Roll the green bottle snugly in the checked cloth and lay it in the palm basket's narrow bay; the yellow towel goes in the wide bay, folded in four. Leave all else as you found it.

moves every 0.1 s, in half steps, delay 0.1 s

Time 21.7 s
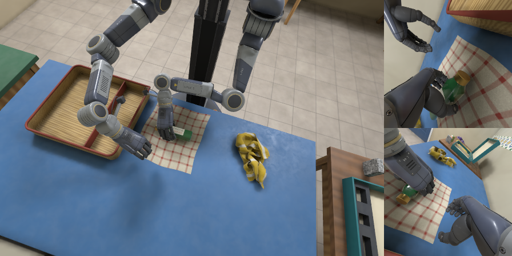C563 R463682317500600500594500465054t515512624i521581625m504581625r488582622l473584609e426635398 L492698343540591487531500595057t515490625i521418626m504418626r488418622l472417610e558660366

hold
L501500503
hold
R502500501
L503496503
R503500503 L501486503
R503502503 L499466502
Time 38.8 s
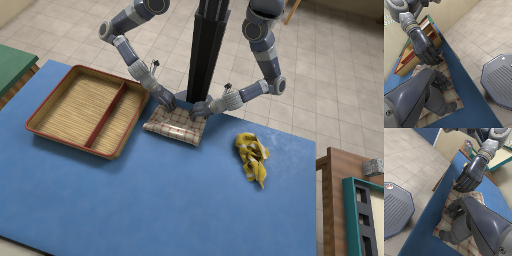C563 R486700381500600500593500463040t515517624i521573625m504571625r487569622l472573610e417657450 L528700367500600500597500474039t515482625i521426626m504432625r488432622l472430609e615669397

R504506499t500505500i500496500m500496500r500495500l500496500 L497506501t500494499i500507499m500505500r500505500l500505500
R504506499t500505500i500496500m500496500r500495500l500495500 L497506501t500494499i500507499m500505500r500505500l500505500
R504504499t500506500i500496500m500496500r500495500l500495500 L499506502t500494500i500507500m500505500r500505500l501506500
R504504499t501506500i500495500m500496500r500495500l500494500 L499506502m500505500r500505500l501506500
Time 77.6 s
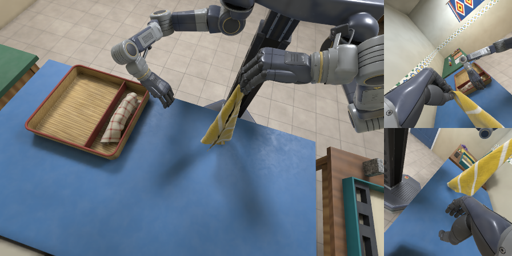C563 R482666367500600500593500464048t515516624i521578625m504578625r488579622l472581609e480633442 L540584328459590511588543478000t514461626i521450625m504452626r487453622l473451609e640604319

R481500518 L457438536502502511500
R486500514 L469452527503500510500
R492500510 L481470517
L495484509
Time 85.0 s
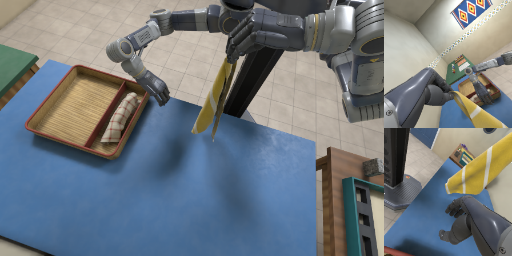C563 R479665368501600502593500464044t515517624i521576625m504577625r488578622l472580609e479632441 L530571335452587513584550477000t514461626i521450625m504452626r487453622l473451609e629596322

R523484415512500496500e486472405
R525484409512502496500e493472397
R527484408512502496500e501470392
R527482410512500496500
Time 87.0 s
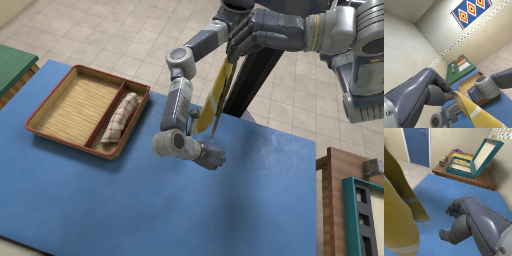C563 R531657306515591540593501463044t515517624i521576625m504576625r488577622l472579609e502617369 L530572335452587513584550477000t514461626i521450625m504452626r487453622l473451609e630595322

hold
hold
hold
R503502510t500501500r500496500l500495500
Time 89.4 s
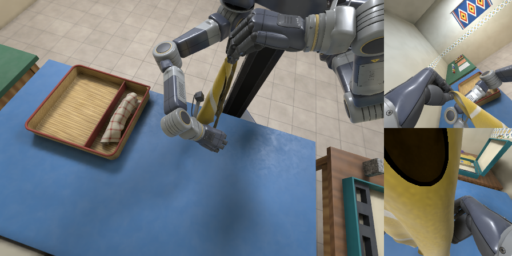C563 R535661323516591539592500462036t515521624i521572625m504572625r488573622l472575609e489626385 L530571335452587513584550477000t514461626i521450625m504452626r487453622l473451609e630595322

Ri500495500m500495500r500494500l500495500
Rt500503500i500495500m500495500r500494500l500495500
Rt500503500i500495500m500495500r500494500l500495500
Rt500503500i500495500m500495500r500494500l500495500
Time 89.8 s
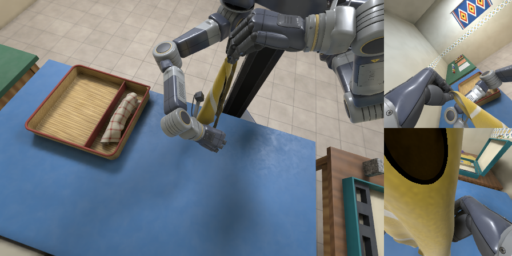C563 R535661323516591539592500462025t515526624i521566625m504566625r488565622l472569609e489626385 L530571335452587513584550477000t514461626i521450625m504452626r487453622l473451609e630595322

Rt499504500i500495500m500495500r500494500l500495500
Rt499504500i500495500m500495500r500494500l500495500
Rt500504500i500495500m500495500r500494500l500495500
Rt500504500i500495500m500495500r500494500l500495500
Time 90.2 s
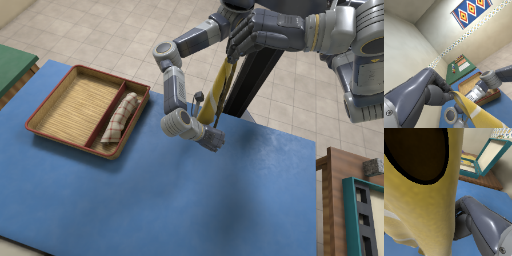C563 R535661323516591539592500462014t515531624i521559625m504559625r488558622l472562609e489626385 L530571335452587513584550477000t514461626i521450625m504452626r487453622l473451609e630595322

Rt500504500i500495500m500495500r500494499l500495500
Rt500504500i500494500m500495500r500494499l500495500
Rt500504500i500494499m500495500r500495500l500494500
Rt500504500i500493498m500495500l501494500
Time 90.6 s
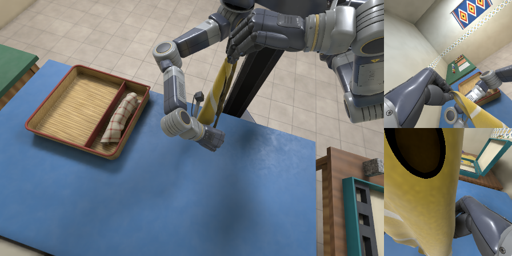C563 R535661323516591539592500462003t515536624i521553626m504553625r487550621l472556609e489626385 L530571335452587513584550477000t514461626i521450625m504452626r487453622l473451609e630595322

Rt500505500m500495500l501495500
Rt500506500i500496499
hold
Rt501508497m500496498
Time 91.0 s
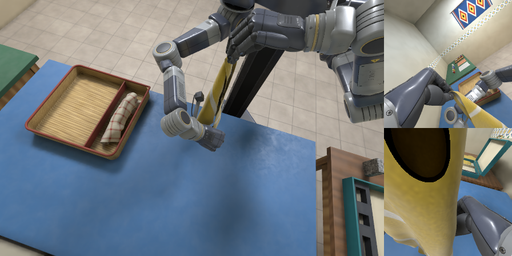C563 R535661323516591539592500462000t515537625i522551626m504549626r487547622l473549609e489626385 L530571335452587513584550477000t514461626i521450625m504452626r487453622l473451609e630595322

Rt501514495i499492497m500495497
Rt502519493i498489496m501494497
hold
hold
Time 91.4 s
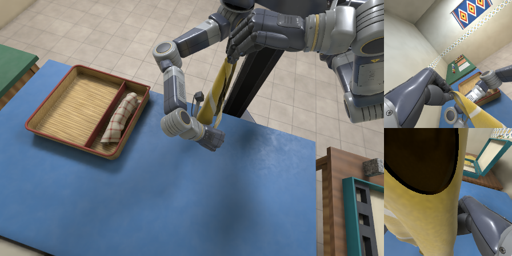C563 R535661323516591539592500462000t515538625i522550626m504547626r487547622l473549609e489626385 L530571335452587513584550477000t514461626i521450625m504452626r487453622l473451609e630595322

hold
hold
hold
hold
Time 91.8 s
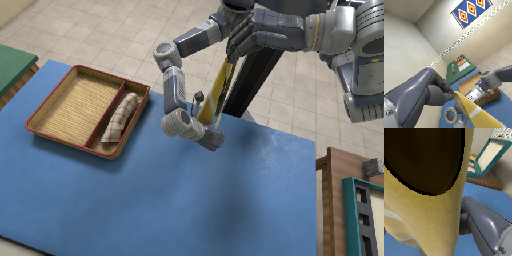C563 R535661323516591539592500462000t515538625i521550626m504547626r487547622l473549609e489626385 L530571335452587513584550477000t514461626i521450625m504452626r487453622l473451609e630595322

hold
hold
hold
hold
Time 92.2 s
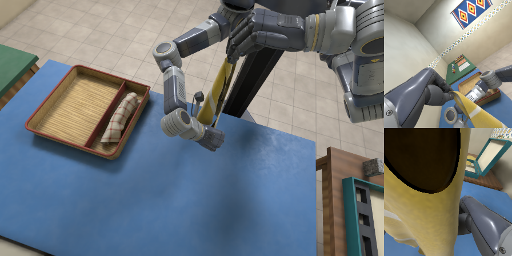C563 R535661323516591539592500462000t515538625i521550626m504547626r487547622l473549609e489626385 L530571335452587513584550477000t514461626i521450625m504452626r487453622l473451609e630595322

hold
hold
hold
hold
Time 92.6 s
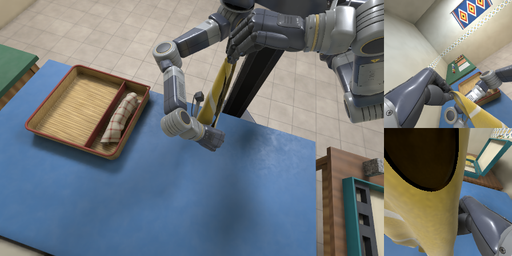C563 R535661323516591539592500462000t515538625i521550626m504547626r487547622l473549609e489626385 L530571335452587513584550477000t514461626i521450625m504452626r487453622l473451609e630595322

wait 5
R499496504497500501500 L518500498
R494492504 L536500494501500498500
R487486506496502501500 L562502488499500496500
R482482508493502502500 L583504483499502496500
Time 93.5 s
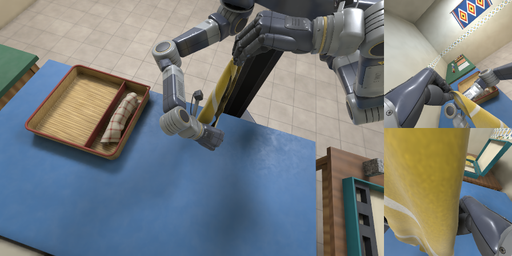C563 R534660324516591538592500462000t515538625i521550626m504547626r487547622l473549609e489626386 L535572334453587513584549477000t514461626i521450625m504452626r487453622l473451609e632596321

R480480508492502504500 L594506481499502496500e566516488
R478478509494504504500 L599506481498500493500
R478474513492506505500 L598512482497500490500
R480470520490508505500 L595518486497502490500
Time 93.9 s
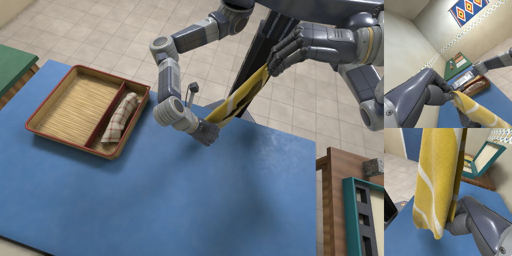C563 R529655325514594532591500459000t515538625i521550626m504547626r487547622l473549609e486624390 L556574329457589512586545477000t514461626i521450625m504452626r487453622l473451609e646599319

R484462526487512506500 L592526487496502488500e563516502
R486456531484514509500 L591534490495500483500
R487452536483516511500 L590538492496500482500
R488450538483518511500e477482558 L588540492496502482500
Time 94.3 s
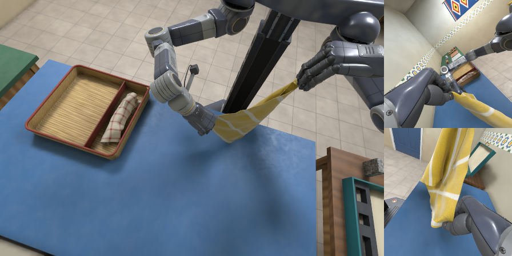C563 R525647330511597520587500451000t515538625i521550626m504547626r487547622l473549609e481622400 L577580326466594509590535475000t514461626i521450625m504452626r487453622l473451609e660603319

R492452540484520509500e480482561 L581548493496502482500
R494456540486522508500e484486560 L570556496496500482500
R499460542491524507500e488486557 L557570502494500483500
R503464546494528506500e490482558 L544582508494500483500e543540518
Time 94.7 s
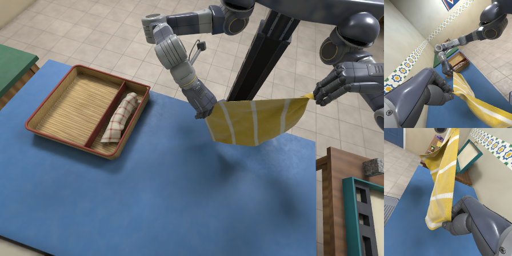C563 R522637338506600507578500437000t515538625i521550626m504547626r487547622l473549609e476619414 L594592324479597506594522474000t514461626i521450625m504452626r487453622l473451609e671609321

R504466546495530507500 L537588509496500482500e553528524
R506466549496530505500 L535590510496500482500t503481493e551530525
R506466547494528504500 L533586510495500483500e537538522
R506470543496526505500 L531578509495500485500e527540520
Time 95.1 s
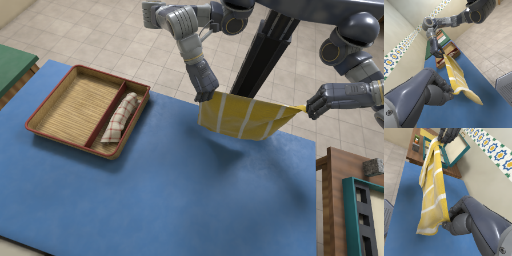C563 R523629349502600502561500421000t515538625i521550626m504547626r487547622l473549609e475614427 L603613326492600503596508474000t514460625i521450625m504452626r487453622l473451609e683617326

R504478531499520504500 L523560506496500488500e518530515
R503486520499512502500 L516540504499500491500e511520510
R500492511500506500500 L510518502499500496500
hold
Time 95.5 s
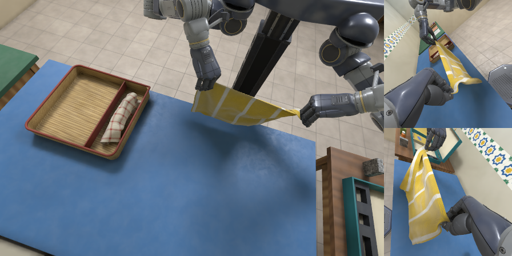C563 R524625354500600500550500413000t516538625i521551626m504547626r487547622l473549609e475610435 L607625327500600501596501474000t513460625i521449626m504452626r487453622l473451609e687624330

hold
hold
hold
hold
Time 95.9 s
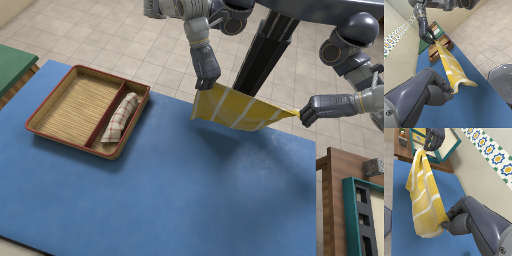C563 R524625355500600500550500413000t516538625i521551626m504547626r487547622l473549609e475609435 L607625327500600501596500473000t513460625i521449626m504452626r487453622l473451609e687625330

hold
hold
hold
hold
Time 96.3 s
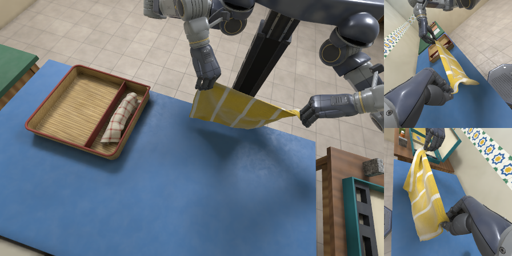C563 R524625355500600500550500413000t516538625i521551626m504547626r487547622l473549609e475609435 L607625327500600501596500473000t513460625i521449626m504452626r487453622l473451609e687625330

hold
hold
hold
hold
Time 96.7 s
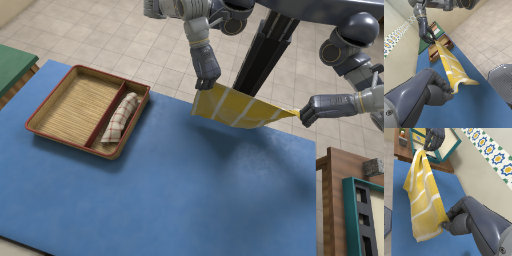C563 R524625355500600500550500413000t516538625i521551626m504547626r487547622l473549609e475609435 L607625327500600501596500473000t513460625i521449626m504452626r487453622l473451609e687625330

hold
hold
hold
hold
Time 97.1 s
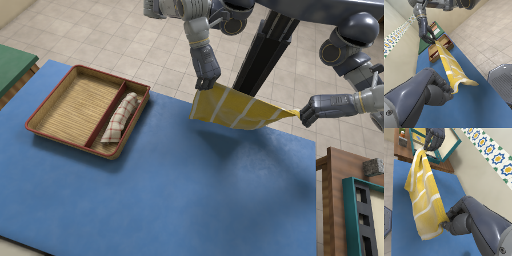C563 R524625355500600500550500413000t516538625i521551626m504547626r487547622l473549609e475609435 L607625327500600501596500473000t513460625i521449626m504452626r487453622l473451609e687625330

hold
hold
hold
hold
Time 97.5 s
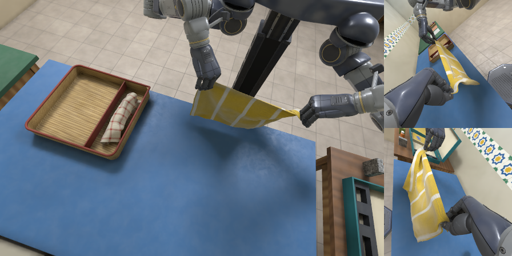C563 R524625355500600500550500413000t516538625i521551626m504547626r487547622l473549609e475609435 L607625327500600501596500473000t513460625i521449626m504452626r487453622l473451609e687625330

hold
hold
hold
hold
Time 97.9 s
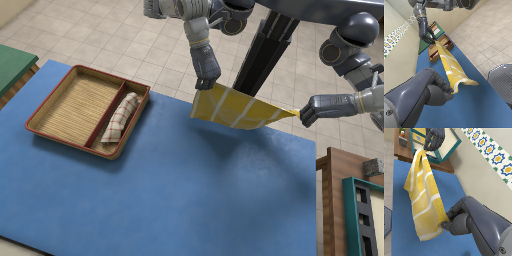C563 R524625355500600500550500413000t516538625i521551626m504547626r487547622l473549609e475609435 L607625327500600501596500473000t513460625i521449626m504452626r487453622l473451609e687625330

hold
Re500512489
Re498544471
Re501566451
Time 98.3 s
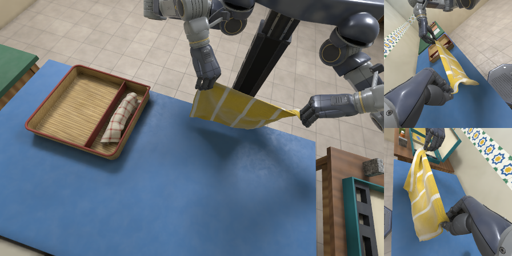C563 R524625355500600500549500413000t516538625i521551626m504547626r487547622l473549609e475610435 L607625327500600501596500473000t513460625i521449626m504452626r487453622l473451609e687624330

Re505570444
Re511566440
Re516564438
Re521560435
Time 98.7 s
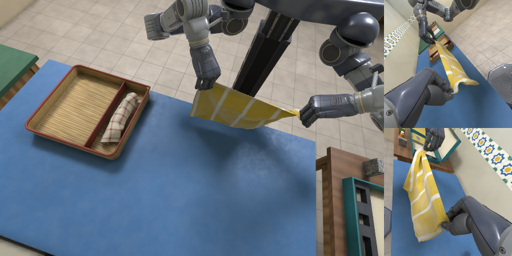C563 R524625355500600500550500413000t516538625i521551626m504547626r487547622l473549609e476624424 L607625327500600501596500473000t513460625i521449626m504452626r487453622l473451609e687624330

R499492497498502499500e515534454 L499500497
R499480491496506499500e498492487 L493506491500498500500
R499462480492510497500e487456506 L485514484498494499500
R499442468489518496500e488438498 L475522474498492499500
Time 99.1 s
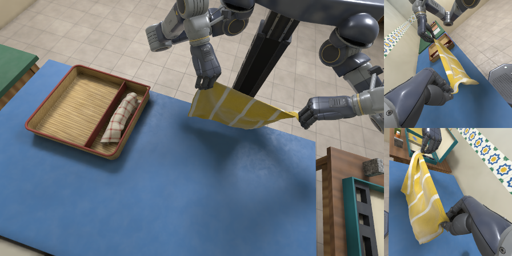C563 R524622353501600497546497411000t516538625i521551626m504547626r487547622l473549609e478630415 L606626325500600501597500475000t513460625i521450626m504452626r487453622l473451609e687625330

R501426458485524495500e493438478 L467530467500490500500
R503420452483526494500e496442471 L462534463500490500500
R503418452483526494500 L461536460500488500500
R503418452481526495500 L461534462498488499500
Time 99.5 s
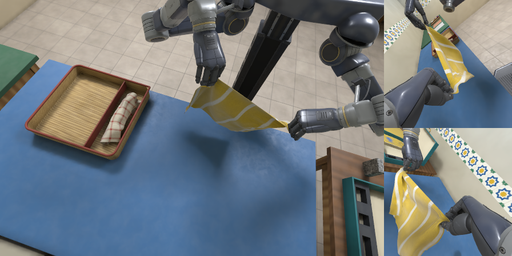C563 R524606342503599486529485405000t516538625i521551626m504547626r487547622l473549609e476617413 L599634318500600501598500482000t513460625i521450626m504452626r487453622l473451609e683627329

R506422453481528495500 L459534466497488501500
R515430454482528498500 L456532469497486501500
R521438454481528499500 L451532471498486499500
R526446452481530499500e526460441 L446532474500486500500e464498487
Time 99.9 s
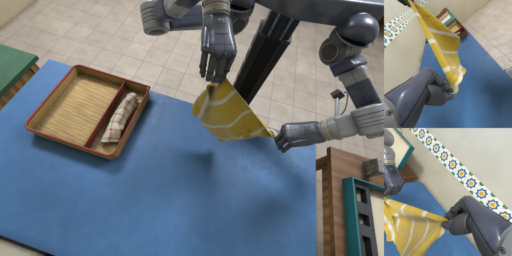C563 R526589331502596472508472404000t516538625i521551626m504547625r487547622l473549609e478603405 L589641310500600500600500492000t514460625i521450626m504452626r487453622l473451609e677630327

R530452451480530501500e538474418 L441530476500484500500
R533454450482530502500e545476416 L441530476498484499500
R534454453482530502500e548468428 L442530477498484499500
R533454457482528502500e547466441 L444526479497484501500
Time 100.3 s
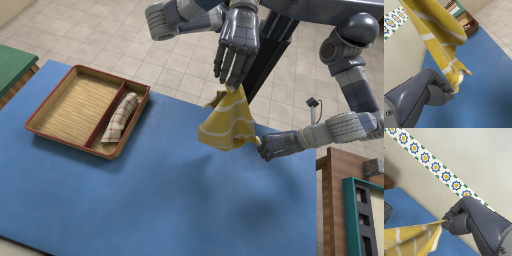C563 R533579319493591460486459410000t516538625i521551626m504547625r487547622l473549609e485596390 L576648305501600500600499503000t514460625i521450626m504452626r487453622l473451609e669629323

R526460465485522501500e539472457 L455524484499486502500
R517472476489516502500e531482469 L470520489500490500500
R510480489493510502500e520490480 L483514494
R503486497 L494510498
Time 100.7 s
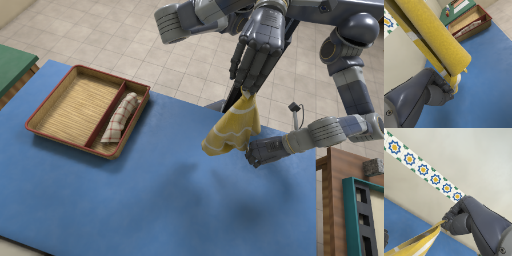C563 R538573311485587453474451417000t517537626i521551626m505546625r487547622l473549609e494589380 L567651301499600500599500511000t514460625i521450625m504453625r487453622l473451609e662629322

L500508500
hold
hold
hold
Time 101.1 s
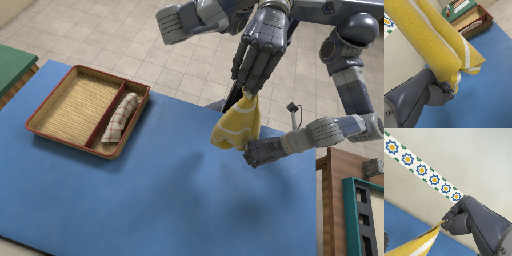C563 R538572310484587452473450418000t517537626i521551626m505545625r487547622l473549609e495589379 L566651301499600500599501511000t514461625i521450625m504453625r487453622l473451609e661629322

L501498503500500500500
hold
hold
L502506501
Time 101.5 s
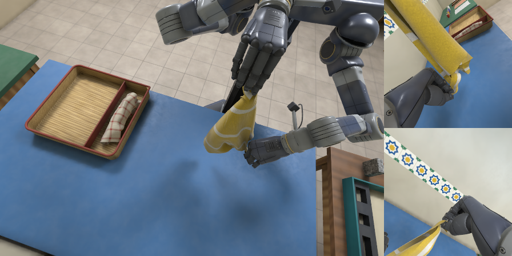C563 R538572310484587452473450418000t517537626i521551626m505545625r487547622l473549609e495589379 L566650301498600500599502511000t514461625i521450625m504453625r487453622l473451609e661629322

hold
Lt502487495i500505498m500499499r500496501l498496501
Lt501503499i501490502m500485501r499485501l496486502
Lt501518500i500476501m500475501r499475501l499477501
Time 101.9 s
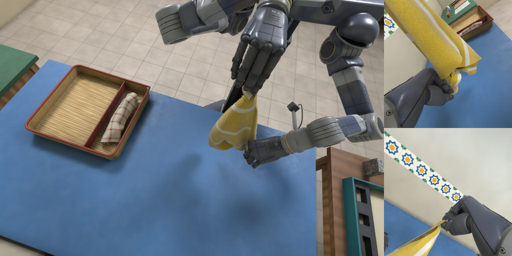C563 R538572310484587452473450418000t517537626i521551626m505545625r487547622l473549609e495589379 L566651301498600500599502511000t514462625i521451625m504451625r487450622l472448610e661629322

Lt501521499i499478500r500476499l502477499
Li499481498m500486499r501486499
Lt500508499i500491499m500493499r501494499l502493498
Ll500497499
